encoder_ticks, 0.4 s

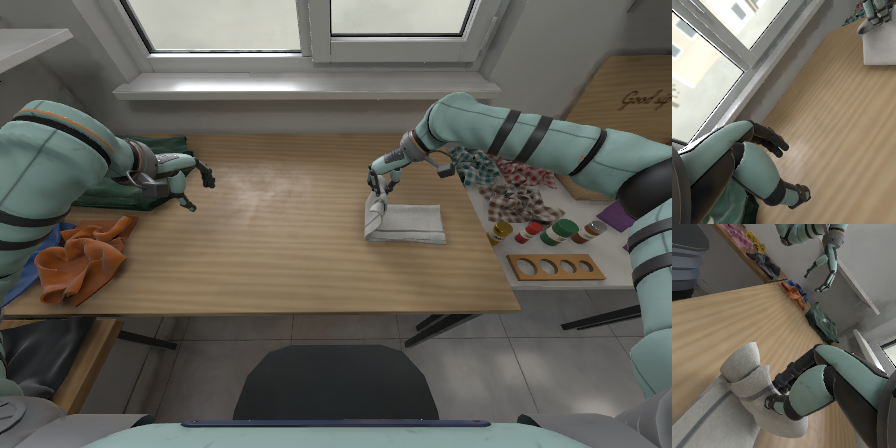R joints 80 57 -71 93 131 -65 -26, 501 -105 987, 0 1 -100, 5 100 1, 4, tips 14 24 105, 19 41 105, 6 41 107. L joints 33 65 -5 132 99 -113 76, 429 269 1052, 0 0 -100, -98 20 0, 50, tips 13 -8 104, 18 -71 105, 4 -71 106. Torso joints 265. Base. Head 0 49. Camera 123 0 1382, 58 0 -82, 0 -100 0
2957,2701,1235,3108,3539,1308,1757,4,14,24,105,19,41,105,6,41,107,2424,2782,1990,3549,3179,758,2910,50,13,-8,104,18,-71,105,4,-71,106,265,0,0,2048,2047,2603

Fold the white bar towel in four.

2955,2705,1237,3107,3545,1302,1753,0,14,45,98,16,28,99,5,31,102,2425,2783,1990,3549,3179,758,2911,50,13,-8,104,18,-71,105,4,-71,106,265,0,0,2048,2046,2603
